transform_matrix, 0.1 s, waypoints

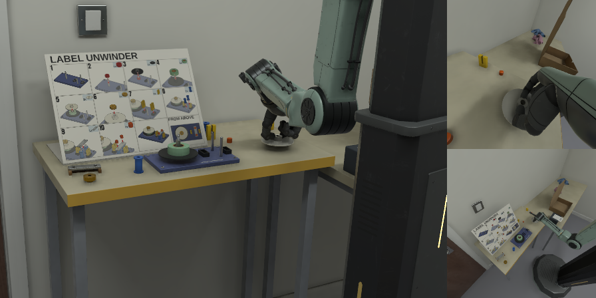R 512 -246 876, 29 -5 -95, -15 -99 1, 9, tips 23 35 129, 24 74 131, 8 52 78, -14 50 71. Base. Camera -688 893 1372, 75 -59 -31, -61 -79 4
matrix: 0.945 -0.147 0.294 0.512 -0.138 -0.989 -0.049 -0.246 0.298 0.006 -0.955 0.876; gripper: 0.009; thumb: 0.023 0.035 0.129; index: 0.024 0.074 0.131; middle: 0.008 0.052 0.078; ring: -0.014 0.050 0.071
base: 0.000 0.000 0.000

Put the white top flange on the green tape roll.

matrix: 0.943 -0.167 0.289 0.515 -0.160 -0.986 -0.048 -0.218 0.293 -0.001 -0.956 0.880; gripper: 0.000; thumb: 0.024 0.049 0.123; index: 0.027 0.060 0.124; middle: 0.008 0.053 0.077; ring: -0.014 0.050 0.069
base: 0.000 0.000 -0.001
